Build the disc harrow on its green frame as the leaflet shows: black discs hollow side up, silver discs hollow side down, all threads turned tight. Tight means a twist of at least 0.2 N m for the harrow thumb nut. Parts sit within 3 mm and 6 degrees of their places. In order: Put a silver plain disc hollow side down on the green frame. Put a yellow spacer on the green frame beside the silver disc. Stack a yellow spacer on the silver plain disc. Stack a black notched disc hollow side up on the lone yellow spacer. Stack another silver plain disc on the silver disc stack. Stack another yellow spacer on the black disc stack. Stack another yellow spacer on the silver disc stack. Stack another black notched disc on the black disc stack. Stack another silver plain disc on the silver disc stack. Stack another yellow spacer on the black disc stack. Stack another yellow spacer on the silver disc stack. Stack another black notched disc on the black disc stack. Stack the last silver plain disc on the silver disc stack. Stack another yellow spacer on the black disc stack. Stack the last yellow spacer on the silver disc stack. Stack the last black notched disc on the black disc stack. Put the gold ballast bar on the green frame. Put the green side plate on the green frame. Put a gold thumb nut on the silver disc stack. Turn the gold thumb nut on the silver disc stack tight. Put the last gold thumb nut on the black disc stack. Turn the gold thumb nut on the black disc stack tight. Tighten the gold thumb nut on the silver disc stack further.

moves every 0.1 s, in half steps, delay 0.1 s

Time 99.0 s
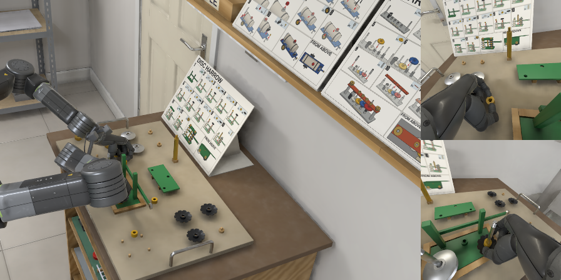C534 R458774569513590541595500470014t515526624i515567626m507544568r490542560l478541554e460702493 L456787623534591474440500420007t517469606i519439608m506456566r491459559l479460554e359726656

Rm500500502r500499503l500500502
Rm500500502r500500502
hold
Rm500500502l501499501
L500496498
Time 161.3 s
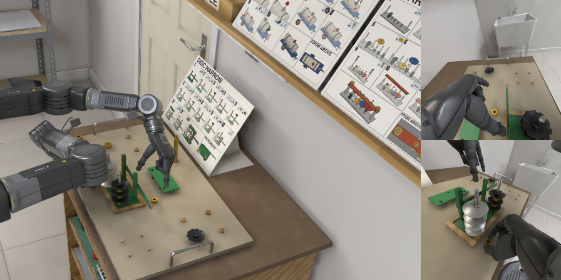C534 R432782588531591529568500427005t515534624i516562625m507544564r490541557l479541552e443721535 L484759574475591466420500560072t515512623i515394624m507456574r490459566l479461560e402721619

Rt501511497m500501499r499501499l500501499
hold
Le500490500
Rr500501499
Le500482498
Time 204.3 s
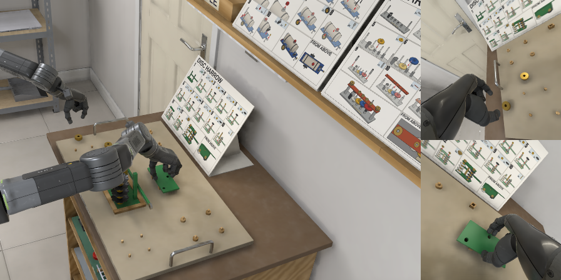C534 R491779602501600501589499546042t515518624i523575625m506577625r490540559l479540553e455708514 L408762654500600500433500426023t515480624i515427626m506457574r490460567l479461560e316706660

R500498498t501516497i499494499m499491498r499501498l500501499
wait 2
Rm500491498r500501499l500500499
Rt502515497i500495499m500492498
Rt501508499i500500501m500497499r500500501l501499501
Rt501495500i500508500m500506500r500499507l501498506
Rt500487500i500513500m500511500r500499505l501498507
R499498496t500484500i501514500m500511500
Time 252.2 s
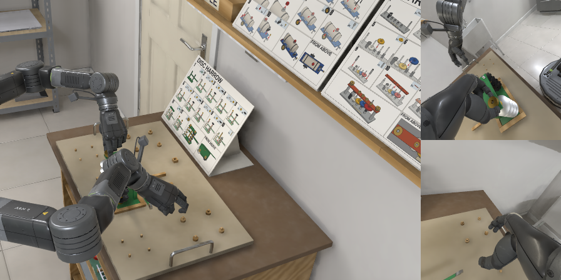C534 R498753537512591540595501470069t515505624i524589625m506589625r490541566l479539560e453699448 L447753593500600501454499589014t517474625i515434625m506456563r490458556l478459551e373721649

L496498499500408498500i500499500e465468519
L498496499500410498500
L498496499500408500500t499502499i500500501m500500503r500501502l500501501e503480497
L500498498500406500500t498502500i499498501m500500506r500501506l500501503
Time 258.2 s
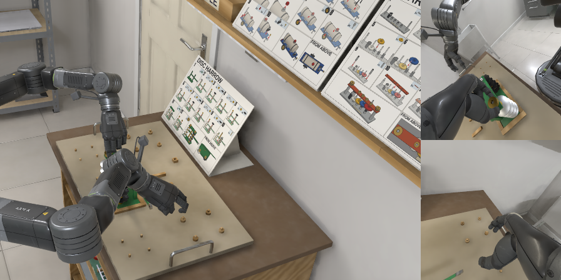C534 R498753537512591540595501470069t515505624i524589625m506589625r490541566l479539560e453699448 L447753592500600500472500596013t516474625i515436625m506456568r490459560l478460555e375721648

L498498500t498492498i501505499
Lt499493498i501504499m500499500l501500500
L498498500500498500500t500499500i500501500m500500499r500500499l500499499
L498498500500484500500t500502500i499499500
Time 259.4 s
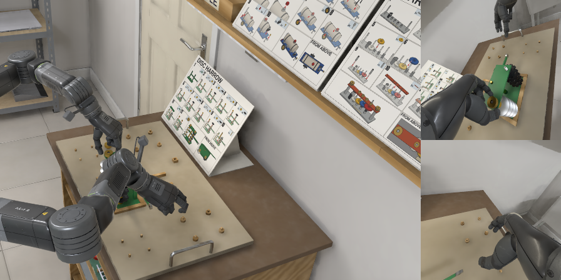C534 R498753537512591540595500470069t515505624i524589625m506589625r490541566l479539560e453699448 L447753592499600501403499525020t516478625i515430625m506456570r490459562l478460556e367714653

L498498500500390500500m500500502r500500502
L500498500502390500500m500500502r500500502
L500498498502388500500t500496500i500504500m500500503l501501502e580462431
L497498497500388502500t500494500i500505500e571430421
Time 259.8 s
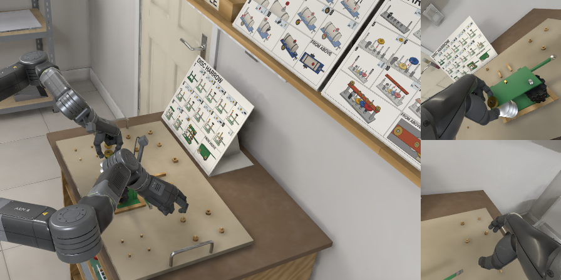C534 R498753537512591540595500470069t515505624i524589625m506589625r490541566l479539560e453699448 L447753593500600499420500440019t515477625i515430626m506457572r490460566l478460558e379710645

L496496499502400501500t500494500i500505500e555418421
L496496501502440501500t500497499i500503499r500500499e530440445
L496496501500490502500t500494498i500507498m500500498r500500498l500500498e500460484
L495498503498550500500t500491497i501511497m500500497r500500497e466472523
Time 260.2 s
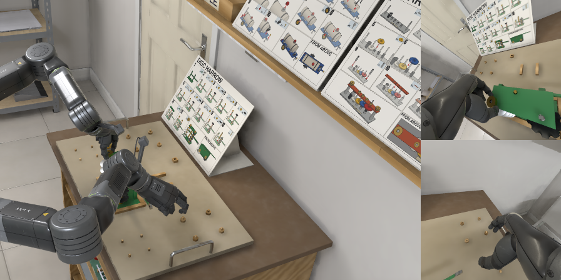C534 R498753537512591540595501470069t515505624i524589625m506589625r490541566l479539560e453699448 L447753592500600500465500406012t515471624i516433626m506457574r490460566l479461560e390696630

L495498503500592500500t500493498i501509497m500500497r500500497l501500497
L494496501500610500500t500492498i502510497m500500497r500500497
L496496501500612500500t499490497i501510497m500500497r500500497l501500498
L498498500500610500500i501511497m500500497r500500497l500500498
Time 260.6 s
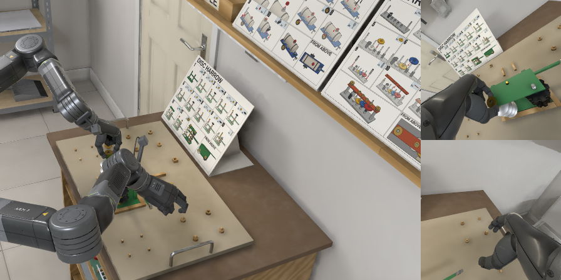C534 R498753537512591540595500470069t515505624i524589625m506589625r490541566l479539560e453699448 L447753592499600500421500438010t517471624i516434625m506456571r490460563l479461557e379694640

L499496502500606500500m500500497r500500497l500500498
L499496502500596498500m500500497r500500497l500500498
L499496502498588499500t498490497m500500497l500499498
L499496502498586499500t498489497m500500497r500499498l500499498
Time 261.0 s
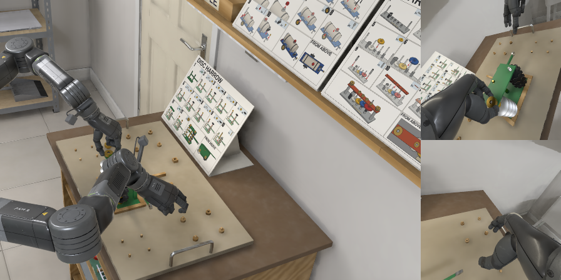C534 R498753537512591540595500470069t515505624i524589625m506589625r490541566l479539560e453699448 L446753592499600501402499518010t517471624i515435625m507456567r490460559l479460554e367702651

L500496502498584499500
L500496502498584499500m500499498r499499498l500499498e515554501
L502496501500590498500e534580489
L500498502500598498500e553582474
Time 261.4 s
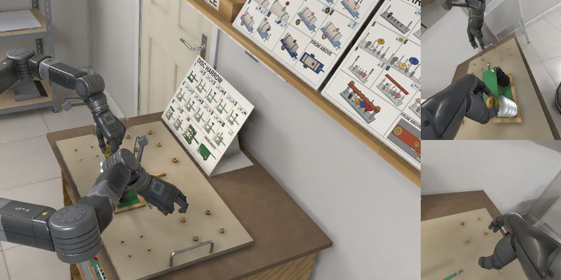C534 R498753537512591540595500470069t515505624i524589625m506589625r490541566l479539560e453699448 L446753592499600501425499567010t516471624i515435625m507456564r490459557l479459552e366710653

L500498500498586499500t499494499i501506499
Lt500499500i500501500r500500501l500500501
L500498498500490500500t500501500i500499500m500501501
L500498500500442500500i500498500
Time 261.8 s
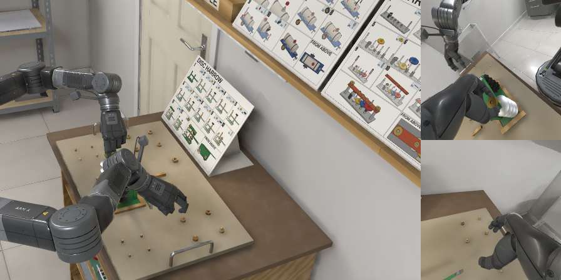C534 R498753537512591540595501470069t515505624i524589625m506589625r490541566l479539560e453699448 L447753593500600501468499595013t518473624i515435625m507455563r490459557l478459552e374721649

L500498502500412498500t499501500i500497500
L498498500500406498500
L495496497500410498500i500499500
L497496497500410500500t500500499
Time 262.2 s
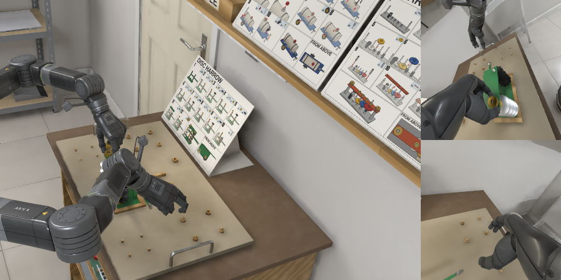C534 R498753537512591540595500470069t515505624i524589625m506589625r490541566l479539560e453699448 L447753593500600501419499559015t517474624i515432625m507456564r490459557l478459552e367718653

L500498498498408500500t499501500m500500502r500500502l500500501
L500498500500404498500t499502500i500499500m500500506l500500503
L498498500500396498500i500498500m500500506l501502503
L498498499500390500500m500500506r500500502l501501503
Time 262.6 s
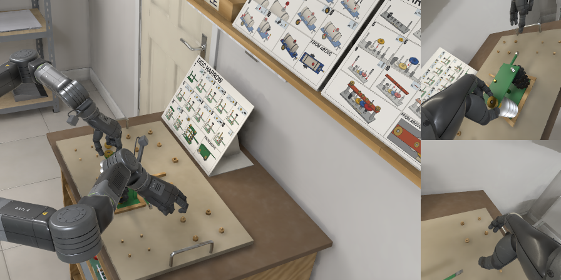C534 R498753537512591540595500470069t515505624i524589625m506589625r490541566l479539560e453699448 L447753593500600500400500494017t516475624i515431625m507457568r490459559l478459554e369712652

L498498499500386500500t499501500m500501503
L500498498502386501500t499496500i500503500m499500504r500501506l501501504e579454429
L498498499500388502500e568418417
L498496500502406501500e547412424
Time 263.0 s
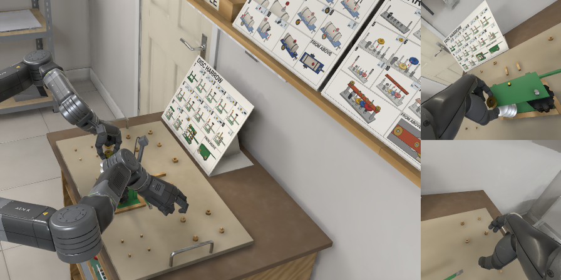C534 R498753537512591540595500470069t515505624i524589625m506589625r490541566l479539560e453699448 L447753592500600499438500422015t515474624i515431625m506457573r490460563l479461558e384707640

L496496501502450501500t500499500i500499500l500500501e522446455
L496496501500504502500t500498499i500503499m500500499e494466491
L497498503500560502500t501493498i501508498m500500497r500499498l500500498e461476532
L497498503500596500500t501489497i502512497r500500497
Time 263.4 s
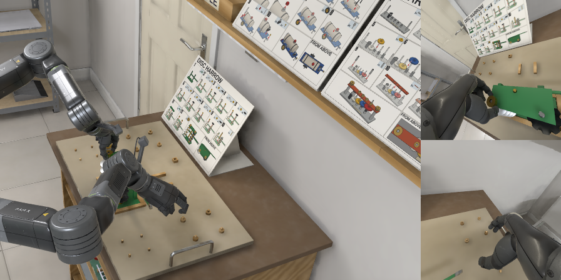C534 R498753537512591540595501470069t515505624i524589625m506589625r490541566l479539560e453699448 L447753592500600500456500410012t515471624i515432625m506457574r490460566l479461560e389693631

L494498501500610500500i501510498m500500497r500500497l501500497
L496498501498612500500m500500497r500500497l501499497
L499498502498608500500t498491498m500500497r500500497
L499498502500602498500t498490498i501510498m500500497r500500497l500500498
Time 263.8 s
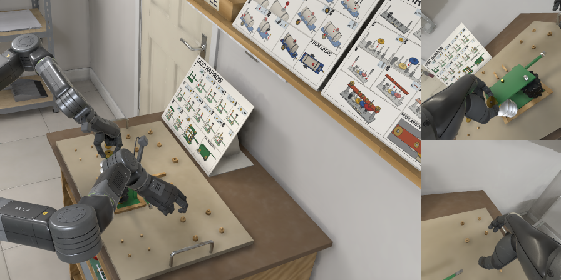C534 R498753537512591540595500470069t515505624i524589625m506589625r490541566l479539560e453699448 L447753592499600500408499460010t517470623i516434625m506457570r490460562l479461556e375696644

L499498502500594498500m500500497r500499497l500500498
L499498502498588499500
L499498502498584499500t498489497m500500497r500499497l500499498
L500498502498584499500
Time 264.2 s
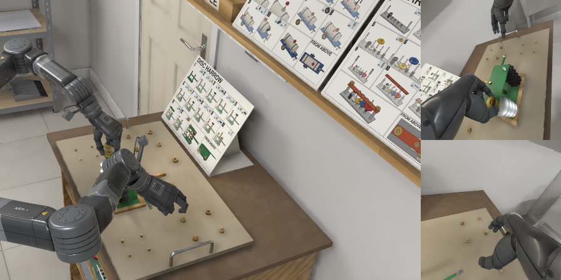C534 R498753537512591540595500470069t515505624i524589625m506589625r490541566l479539560e453699448 L446753592499600501407499536010t517471624i515435625m506457566r490459558l479460553e365703652

L500498502500584500500e518560500
L502498501500590500500m500499498r500499499l500499499e542586486
L500500502498600500500
L500500500496580501500
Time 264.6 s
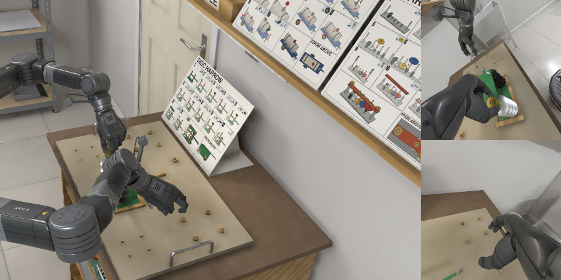C534 R498753537512591540595500470069t515505624i524589625m506589625r490541566l479539560e453699448 L446753593500600501447499585010t517471624i515435625m506456563r490458557l478459552e369716652

L500500498498540500500
hold
Lt496489497m500499500r499499499
L498498500
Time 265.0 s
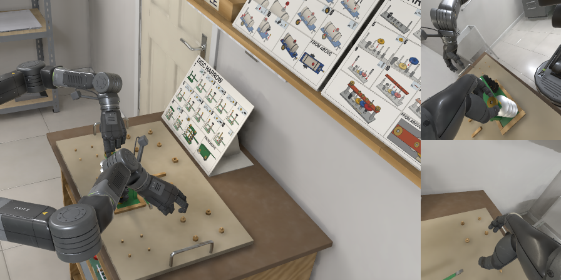C534 R498753537512591540595500470069t515505624i524589625m506589625r490541566l479539560e453699448 L446753593499600500472499596011t517471624i515435625m506456563r490458556l478459551e375720648

hold
hold
hold
hold
L503498497500498500500t499494498i501505499
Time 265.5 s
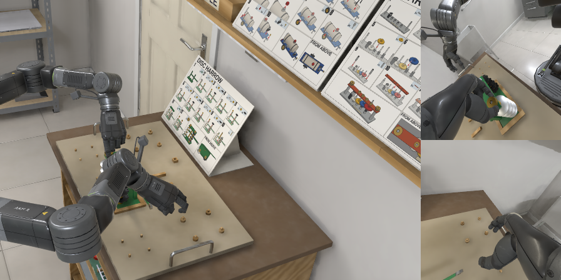C534 R498753537512591540595500470069t515505624i524589625m506589625r490541566l479539560e453699448 L446753593499600500472499596011t516471624i515435625m506455563r490457556l478458551e375720648

L505500497500490498500t500499500i500501500
L504500499500454498500t500501500i500499500
L502500500500418500500t499500500i499498500
L498498499500406500500t499500500i500497500e458468523
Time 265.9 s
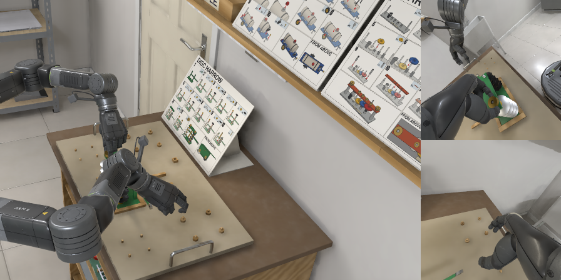C534 R498753537512591540595501470069t515505624i524589625m506589625r490541566l479539560e453699448 L447753593500600501458499591014t517474625i516435625m506455563r490457556l478458551e372720650

L497498497500410498500t500501500i500497500
L497496497500410498500t501501499
L498498499500410498500e503482497
L498498500500408500500
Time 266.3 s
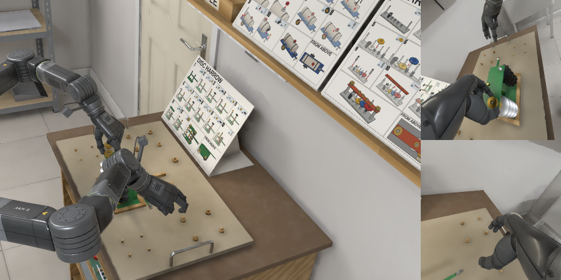C534 R498753537512591540595500470069t515505624i524589625m506589625r490541566l479539560e453699448 L447753592500600501407499537017t516475624i515431625m506455563r490457556l478458551e366713653

L500498500500402500500t500501500m500501502r500501502l500500502
L500496500500394500500i500499500m500502506r500501504
L500498498500390500500t499501500m500502507l501502505e577474444
L498498499502388500500t499500500i499500500m500500509r500502508l501502507
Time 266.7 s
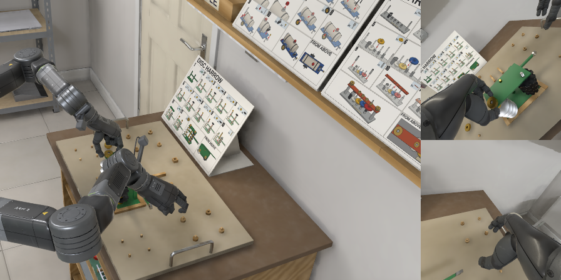C534 R498753537512591540595500470069t515505624i524589625m506589625r490541566l479539560e453699448 L447753592500600499407500464018t516476624i515431625m506457567r490458559l478459553e374709648

L498498499502386501500t499497500i500504500e576450424
L498498499500392502500e561418415
L496496501502426501500t500497500i500504500e538432435
L494496501502476501500t500497501i500499500e510462473
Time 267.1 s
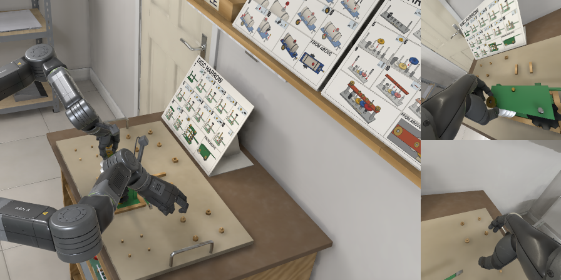C534 R498753537512591540595500470069t515505624i524589625m506589625r490541566l479539560e453698448 L447754592500600499454500411015t515474624i515432625m506456574r490460565l478461560e388698633

L495498503500534502500e476470512
L497498503500582500500t500501500i500503499
L496498501500606500500t500495498i500509498m500500499r500499499l500500498
L496496501498612500500t501490497i502513497m500500497r500500497
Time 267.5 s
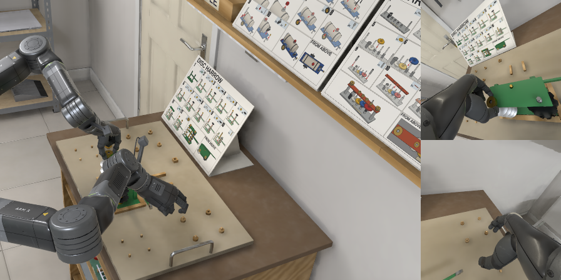C534 R498753537512591540595501470069t515505624i524589625m506589625r490541566l479539560e453699448 L447754592500600500439500420013t515472625i515432625m506456574r490460566l479461560e384692635

L498498500498610500500t501488497i502513497l501500497
L498498500500606500500t500489497m500500497r500500497
L498496500500600498500m500500497r500500497l501499498e446532540
L499496502498590499500m500500497l501499498
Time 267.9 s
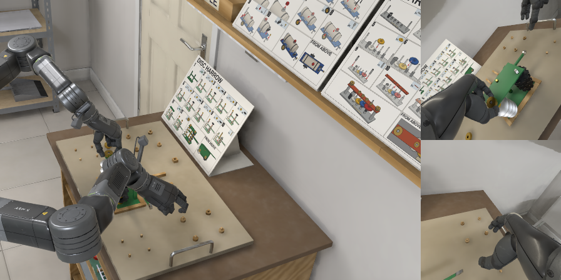C534 R498753537512591540595500470069t515505624i524589625m506589625r490541566l479539560e453699448 L447754592499600501400499498011t516472624i516436625m506456570r490460562l479460556e370699648

L499498502498584499500t499489497m500500497r500500497l500500498
L500498502498584499500m500500497l500500498
L500496502500582498500i501510497m500500497r500499497l500500498e511552503
L502496501500586498500e530578495
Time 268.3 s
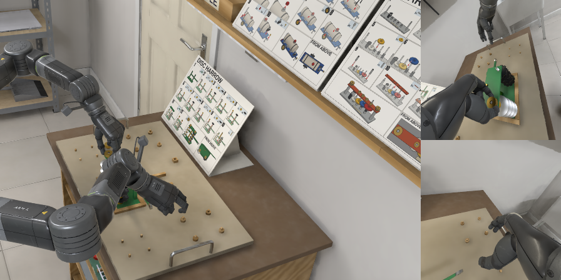C534 R498753537512591540595500470069t515505624i524589625m506589625r490541566l479539560e453698448 L447753592499600501418499557011t516472624i516436625m506456566r490460559l479460554e365705653

L500498502498594500500t499488497m500500497r500499498l500499498e551588479
L500498500498592500500t499492498i501507498m500500498
L500500498498556500500t500498500i501502500m500500501r500500501l500500501
L500498498498508500500t499500500i500499500
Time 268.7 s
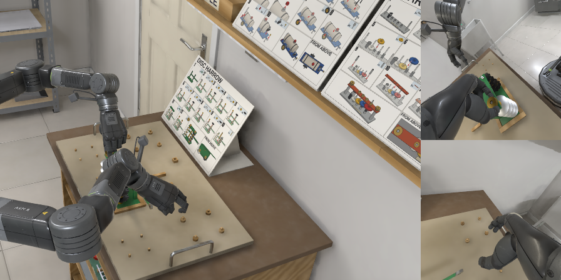C534 R498753537512591540595500470069t515505624i524589625m506589625r490541566l479539560e453699448 L447753592500600501468499595012t517473624i515437625m506456563r490459557l478459552e373720649

L500498500500456500500t499501500i500498500
L500498502500418500500t498501500i499498500
L498498500500406498500t499501499i500497500
L496498499500408498500t499501499
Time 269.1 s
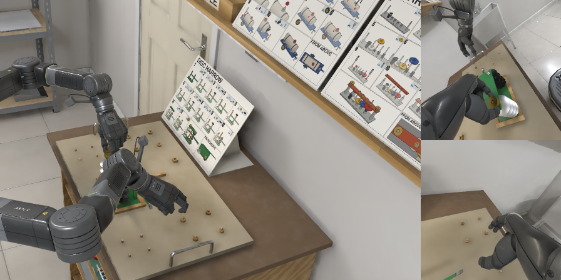C534 R498753537512591540595500470069t515505624i524589625m506589625r490541566l479539560e453699448 L447754593499600501434499575015t517475625i515434625m506456565r490459559l478459553e370719652

L498496499500410500500
L498498499500410500500t500501500i500499500m500500501
L500498498500410500500t499501500i499498500m500501505r500501504l500500502
L500498500500402500500t499501501m500500506l500500503
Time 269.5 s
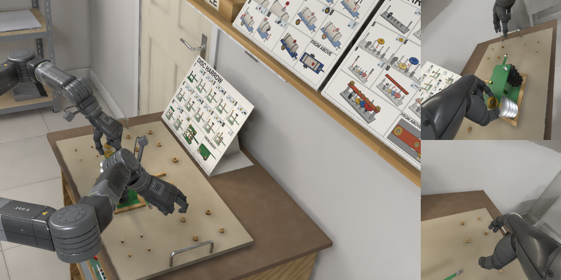C534 R498753537512591540595500470069t515505624i524589625m506589625r490541566l479539560e453699448 L447754592499600501402499518017t516476624i516432625m506456566r490459559l478459554e367713653

L500498498500394500500m500500506
L498498499500390500500i500499500m500501503r500500502
L498496499502388500500t499498500i500501500m500500503r500500504l501501504e581480435
L498498499502386501500t499494500i500503501e576452424
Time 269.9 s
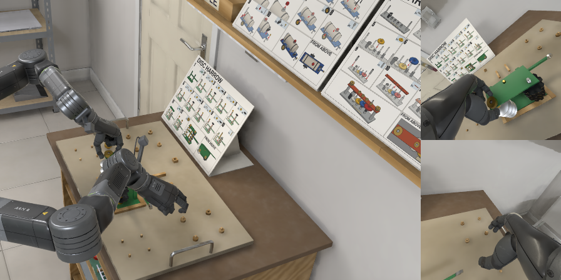C534 R498753537512591540595500470069t515505624i524589625m506589625r490541566l479539560e453699448 L447753592500600499417499444019t515477625i515430625m507457573r490460563l478460556e378709645

L498500499502392501500t500494500e562422417
L498496500502430501500i500505500e533434442
L496496501500480502500t500497499e505460478
L495498503500538500500t500494498i501508498m500500498r500499498l500500498e473472517
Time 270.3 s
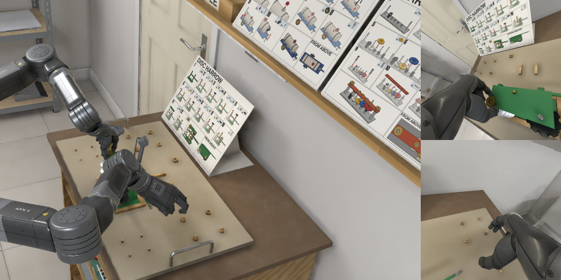C534 R498753536512591540595501470069t515505624i524589625m506589625r490541566l479539560e453699448 L447754592500600500465500406012t515471625i515432626m507457574r490460566l479461560e390697631

L495498503500586500500t501490497i502512497m500500497r500500497
L494498501500608500500t501490497i502512496m500500497r500500497l501500497
L496498501500612500500t499489497m500500497r500500497
L498496500500610500500i501510497m500500497r500500497l501500498
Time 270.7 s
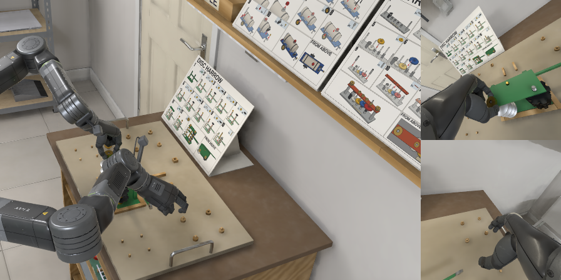C534 R498753537512591540595500470069t515505624i524589625m506589625r490541566l479539560e453698448 L447754592500600500417500444009t518470624i516435625m507457571r490460563l479460557e381695639

L499496502500606500500m500500497r500500497l500500498
L499496502498598499500m500500497r500500497l500500498
L499496504498590499500e460528528
L501496504500586498500t497489497m500500497r500499497l500499498
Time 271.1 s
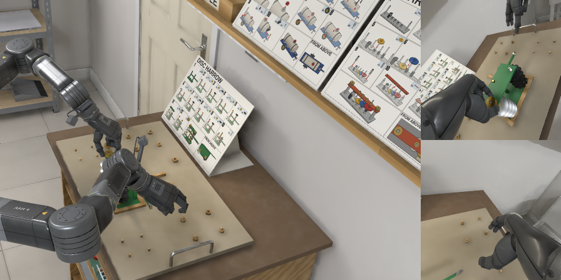C534 R498753537512591540595500470069t515505624i524589625m506589625r490541566l479539560e453698448 L446754592499600500401499516010t517470624i515435625m507456567r490460560l479460555e367702651

L501496504500584498500
L502496501498582499500m500500497l500499498e509556504
L502496501498586499500e531580492
L500498502498598500500m500499498r499499499l500499498e550586477
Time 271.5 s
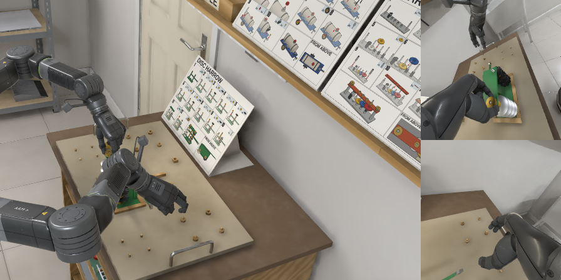C534 R498753537512591540595500470069t515505624i524589625m506589625r490541566l479539560e453699448 L447753592499600501423499564010t517470624i515436625m507456564r490459558l479459553e366710653

L500500500498592500500
L501498498498556499500
Lt497489497r500498499
hold
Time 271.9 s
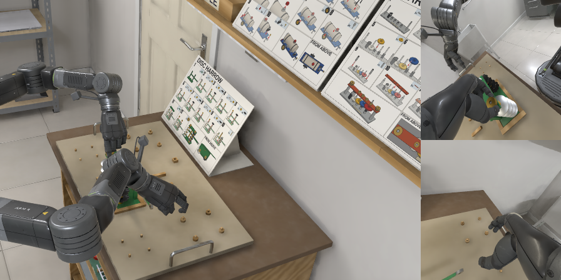C534 R498753537512591540595500470069t515505624i524589625m506589625r490541566l479539560e453699448 L447753593500600500472500596010t517471624i515436625m507455563r490459557l478458551e375721648

hold
L498498500500500500500
hold
Lt497488496
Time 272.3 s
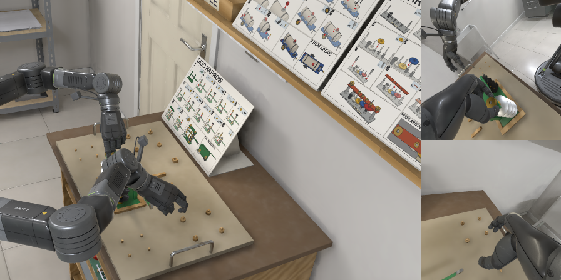C534 R498753537512591540595500470069t515505624i524589625m506589625r490541566l479539560e453699448 L446753593499600501472499596010t516471624i515436625m507455563r490457556l478458551e375721648

hold
Lt497491497i501506498
Lt499497500i500502500
Lt500501500i500499500
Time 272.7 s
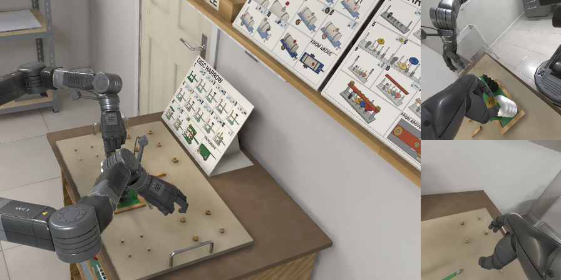C534 R498753537512591540595500470069t515505624i524589625m506589625r490541566l479539560e453699448 L446753593499600501472499596010t516471624i515436625m507455563r490457556l478458551e375721648

Lt500501500i500499500
Lt500502500i500499500
Lt500502500i500498500
Lt499505500i500495500m500500502r500501501l500501501
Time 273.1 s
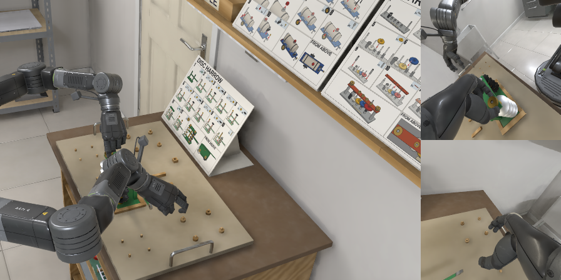C534 R498753537512591540595501470069t515505624i524589625m506589625r490541566l479539560e453699448 L447753593500600501472499596014t517474624i515433625m507455563r490457556l478458551e375721648

Lt498506500i500494500m500501506r500501502
L498498499t499504500i500497500r500502506l501502505
Lt499501500i500499500m499500506r500501504l501501504
Lm499500506
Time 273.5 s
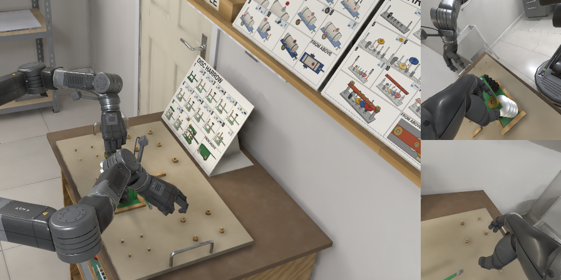C534 R498753537512591540595500470069t515505624i524589625m506589625r490541566l479539560e453699448 L447753592500600500472499596022t516479624i515428625m507456568r490459560l478460554e375721648

Lr500502503l501501503
Lr500502503
Lm500500502r500501503
Lr500500502l500500502
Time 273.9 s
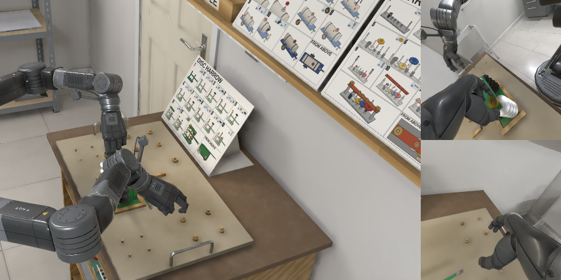C534 R498753537512591540595500470069t515505624i524589625m506589625r490541566l479539560e453699448 L447753592500600500472499596021t515479624i515428625m506457573r490461564l479461558e375721648

L498496500
L500490500r500499501
L500482500r500499501
L498474500
L497470503
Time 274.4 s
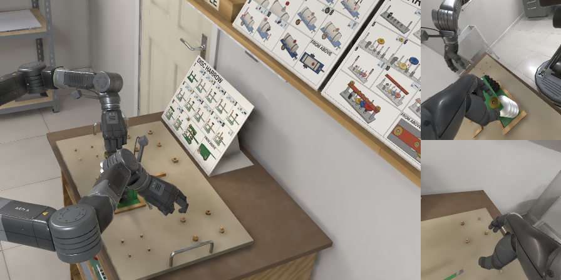C534 R498753537512591540595500470069t515505624i524589625m506589625r490541566l479539560e453699448 L447752592500600500472499596021t515479624i515428625m506457574r490460566l479461559e375721648

L495476520500492500500
L491486539500480500500
L487500555500472500500
L486510561500468500500t500501500i500499500
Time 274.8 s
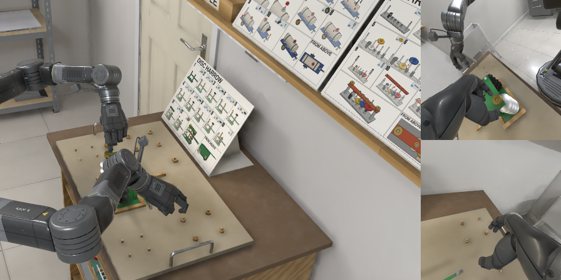C534 R498753537512591540595501470069t515505624i524589625m506589625r490541566l479539560e453699448 L446747596499600500465499594021t515479624i515428625m506457574r490460566l479461559e373719650

L488516559500466498500e447502527
L488518552500464498500
L488518550500464500500
L489520548500464500500
